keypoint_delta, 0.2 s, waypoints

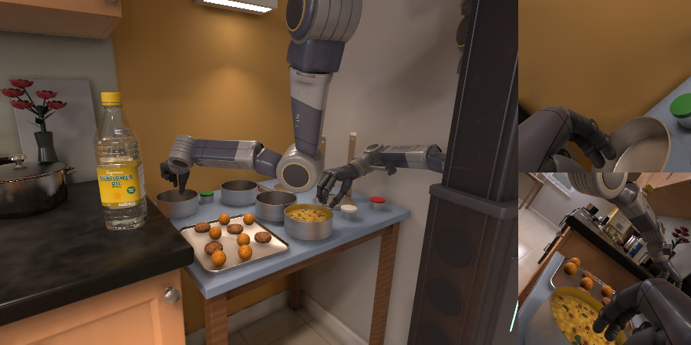R 213 321 849, -45 87 -22, -78 -50 -38, 25, tips 15 27 124, 23 66 125, 6 67 125, -10 40 66, -21 39 59. L -258 291 904, -17 93 34, 41 38 -83, 25, tips 15 -27 124, 24 -67 125, 6 -67 125, -10 -40 66, -22 -39 60. Base. Camera 403, 0 26 97, 100 0 0

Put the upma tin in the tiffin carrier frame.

R502524502494496497507505504t500505500i500495500m500495500r500500501l500500500 L500500500502502496498499504t500500500m500500500r500500500l501500500 B500500500
